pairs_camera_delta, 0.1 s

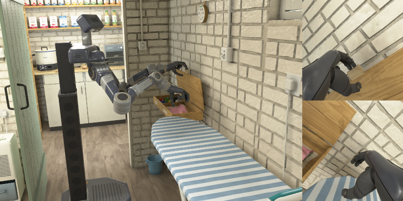R 181 13 1803, 28 90 32, 93 -34 14, 73, tips 15 3 124, 23 91 125, 6 90 126, -9 40 66, -21 39 59. L 242 -216 2139, 81 48 33, -53 84 10, 43, tips 15 -17 124, 23 -76 125, 6 -76 125, -10 -40 66, -21 -39 60. Base. Camera 651, -3 -96 -26

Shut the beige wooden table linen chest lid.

R: position x=+0 y=+0 z=+0 grip=-1 thumb thumb_x=+0 thumb_y=+0 thumb_z=+0 index index_x=+0 index_y=+0 index_z=+0 middle middle_x=+0 middle_y=+0 middle_z=+0 ring ring_x=+0 ring_y=+0 ring_z=+0 little little_x=+0 little_y=+0 little_z=+0 | L: position x=+0 y=+0 z=+1 rotation rx=-0.1 ry=-0.1 rz=+0.3 grip=-1 thumb thumb_x=+0 thumb_y=+0 thumb_z=+0 index index_x=+0 index_y=+1 index_z=+1 middle middle_x=+0 middle_y=+1 middle_z=+0 ring ring_x=+0 ring_y=+0 ring_z=+0 little little_x=+0 little_y=+0 little_z=+0 | base forward=+0 left=+0 turn_left=+0.0
